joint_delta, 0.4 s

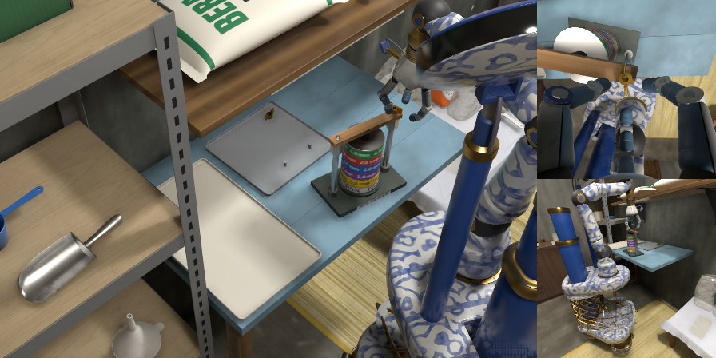R joints -15 -20 8 106 6 89 114, 283 140 994, 5 8 -100, -4 -100 -8, 46, tips 0 -31 146, 27 15 146, -27 15 146. Torso joints 299. Base. Camera -827 715 2091, 65 -16 -74, -23 -97 0

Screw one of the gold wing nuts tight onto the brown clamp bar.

R501525521479482506519499t500500500i500500500m500500500
